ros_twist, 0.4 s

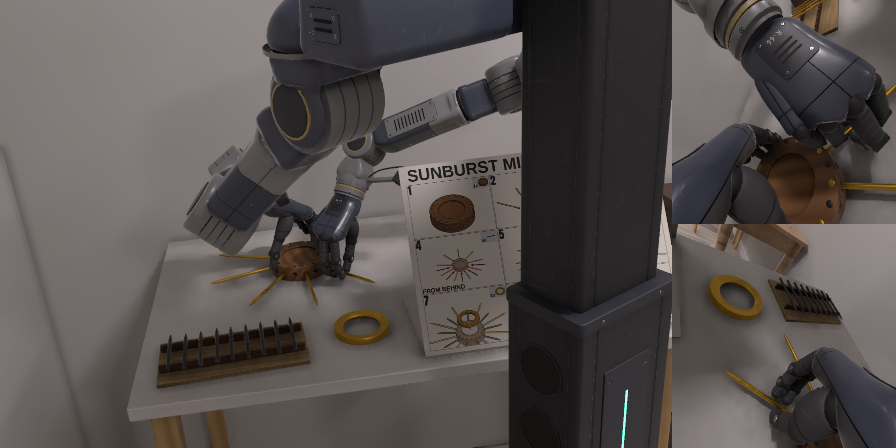R 474 -21 822, 1 1 -100, -32 95 0, 10, tips 15 35 125, 24 60 126, 6 60 125, -10 42 57, -22 42 52. L 574 12 832, 0 0 -100, -14 99 0, 96, tips 15 18 120, 21 -111 122, 4 -110 124, -13 -104 122, -28 -101 104. Base. Camera -626 634 1479, 79 -47 -40, -54 -84 -9

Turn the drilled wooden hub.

right_twist: {linear: {x: -0.040, y: -0.031, z: 0.055}, angular: {x: 0.00, y: 0.00, z: -0.08}}
right_gripper: {position: 0.010}
right_thumb: {thumb_x: 0.000, thumb_y: 0.000, thumb_z: 0.000}
right_index: {index_x: 0.000, index_y: 0.000, index_z: 0.000}
right_middle: {middle_x: 0.000, middle_y: 0.000, middle_z: 0.000}
right_ring: {ring_x: 0.000, ring_y: -0.002, ring_z: 0.013}
right_little: {little_x: 0.001, little_y: -0.003, little_z: 0.007}
left_twist: {linear: {x: 0.001, y: 0.001, z: 0.000}, angular: {x: 0.00, y: 0.00, z: 0.00}}
left_gripper: {position: 0.096}
left_thumb: {thumb_x: 0.000, thumb_y: 0.000, thumb_z: 0.000}
left_index: {index_x: 0.000, index_y: 0.000, index_z: 0.000}
left_middle: {middle_x: 0.000, middle_y: 0.000, middle_z: 0.000}
left_ring: {ring_x: 0.000, ring_y: 0.000, ring_z: 0.000}
left_little: {little_x: 0.000, little_y: 0.000, little_z: 0.000}
cmd_vel: {linear: {x: 0.000, y: 0.000}, angular: {z: 0.000}}
